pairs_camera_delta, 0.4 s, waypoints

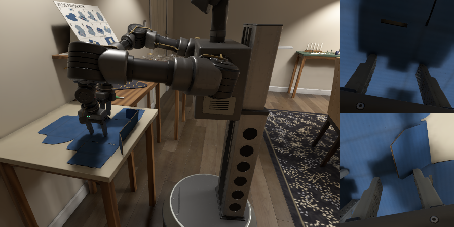R -324 5 991, -10 95 31, 20 -29 94, 47. L -328 86 902, 3 82 57, -97 -11 22, 60. Base. Camera 1242, 1 -90 -43

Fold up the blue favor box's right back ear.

R: position x=+54 y=+26 z=-20 rotation rx=+8.2 ry=-1.7 rz=+6.1 grip=+12 | L: position x=+24 y=-27 z=-57 rotation rx=-1.4 ry=-2.1 rz=+0.5 grip=-17 | base forward=+0 left=+0 turn_left=+0.0
